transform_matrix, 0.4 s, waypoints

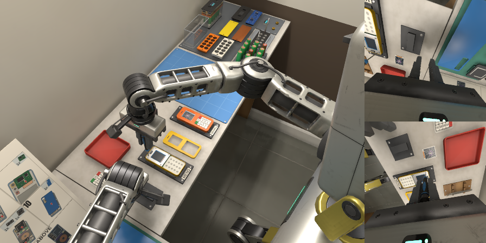R 500 41 111, 0 0 -100, 99 16 0, 16. L 428 177 61, 20 -7 -98, -22 97 -11, 20. Base. Camera 160 307 759, 38 -48 -79, -76 -65 3
right matrix: -0.163 0.987 0.003 0.500 0.987 0.163 0.002 0.041 0.001 0.003 -1.000 0.111; gripper: 0.016
left matrix: -0.957 -0.216 0.196 0.428 -0.233 0.970 -0.068 0.177 -0.175 -0.110 -0.978 0.061; gripper: 0.020
base: 0.000 0.000 0.000

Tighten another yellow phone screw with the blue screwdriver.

right matrix: -0.901 0.434 0.000 0.498 0.434 0.901 0.003 0.039 0.001 0.003 -1.000 0.110; gripper: 0.000
left matrix: -0.957 -0.216 0.196 0.428 -0.233 0.970 -0.068 0.177 -0.175 -0.111 -0.978 0.061
